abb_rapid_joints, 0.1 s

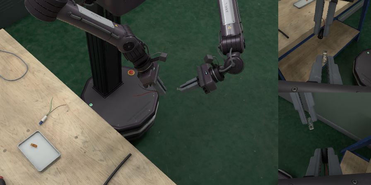R joints -35 131 15 136 -22 -23 -65, 466 -204 149, 58 18 -79, 53 -82 20, 12. L joints 93 0 -126 51 -9 71 -133, 520 -137 147, -50 -65 -56, -68 70 -21, 9. Torso joints 767. Camera 854 -784 1142, -37 42 -83, 72 69 3
T_ROB_R: MoveAbsJ [-35.2,131.1,14.7,135.8,-22.0,-23.1,-65.2], vmax, fine, tool0;
T_ROB_R: g_MoveTo 11.7;
T_ROB_L: MoveAbsJ [93.0,0.1,-125.8,51.1,-9.5,70.7,-132.7], vmax, fine, tool0;
T_ROB_L: g_MoveTo 8.7;
Set_torso [767.2];

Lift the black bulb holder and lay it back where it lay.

T_ROB_R: MoveAbsJ [-37.1,132.4,18.2,133.1,-20.5,-17.7,-71.1], vmax, fine, tool0;
T_ROB_R: g_MoveTo 0.0;
T_ROB_L: MoveAbsJ [92.9,-0.1,-125.8,51.1,-9.5,70.6,-132.6], vmax, fine, tool0;
T_ROB_L: g_MoveTo 5.8;
